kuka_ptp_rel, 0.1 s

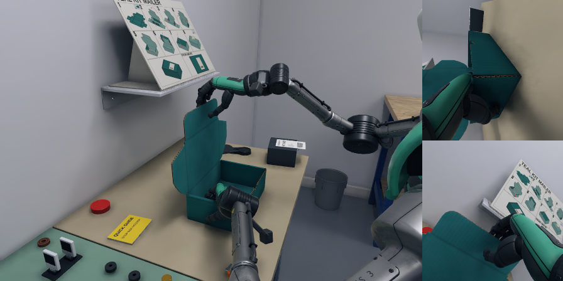R joints 63 14 -45 97 14 -65 37, 632 37 294, 55 19 -82, 77 26 58, 26, tips 15 26 125, 21 68 125, 4 67 126, -13 68 121, -28 70 110. L joints 38 55 -56 115 32 -35 -23, 522 132 30, 66 14 -74, -28 96 -7, 4, tips 15 -35 124, 21 -53 125, 4 -54 125, -13 -54 122, -28 -55 109. Torso joints 290. Base. Camera 66 636 521, 63 -69 -37, -74 -68 1

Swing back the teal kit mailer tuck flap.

R: PTP_REL {A1 -0.23, A2 0.12, A3 -0.02, A4 0.28, A5 -0.11, A6 -0.03, A7 0.08}
R: GRIP(17.1)
R: SET_thumb({thumb_x 0.0, thumb_y 1.9, thumb_z 0.0})
R: SET_index({index_x 0.0, index_y -2.6, index_z 0.0})
R: SET_middle({middle_x 0.0, middle_y -3.1, middle_z 0.0})
R: SET_ring({ring_x 0.0, ring_y -3.0, ring_z 0.0})
R: SET_little({little_x 0.0, little_y -3.7, little_z 0.0})
L: PTP_REL {A1 0.03, A2 -0.21, A3 -0.09, A4 -0.30, A5 -0.04, A6 0.11, A7 -0.08}
L: GRIP(0.0)
